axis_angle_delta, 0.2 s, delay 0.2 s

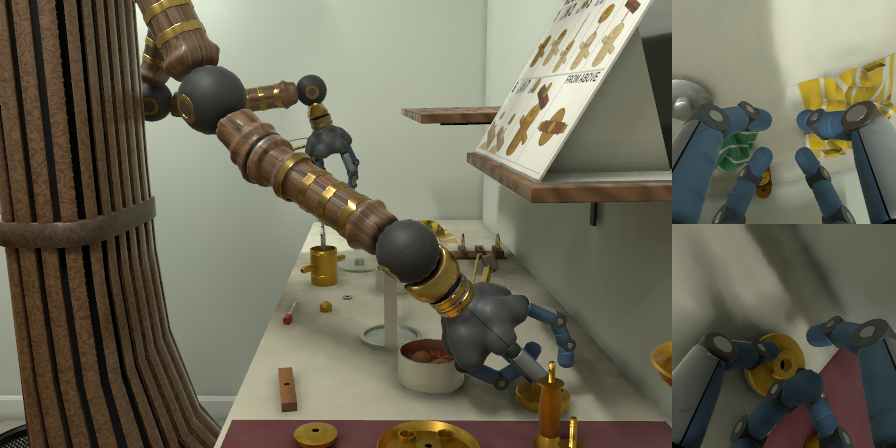R 761 -384 812, 66 23 -72, 32 -95 0, 27, tips 0 -22 178, 45 0 179, 1 25 178, 25 0 126. L 379 485 968, 24 20 -95, -72 70 -4, 44, tips 0 32 179, 32 0 179, 0 -31 179, -32 0 179. Camera 588 -1237 1209, -13 97 -19, 99 13 -2

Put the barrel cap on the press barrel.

right position: -0.1 0.1 0.5; rotation: 0.85 0.47 0.22 0.1; gripper: 1.1; thumb: 0.0 0.3 -0.3; index: 0.0 0.0 0.0; middle: -0.1 -1.0 -0.5; ring: 0.0 0.0 0.0
left position: 0.0 0.0 0.0; gripper: 4.4; thumb: 0.0 0.0 0.0; index: 0.0 0.0 0.0; middle: 0.0 0.0 0.0; ring: 0.0 0.0 0.0
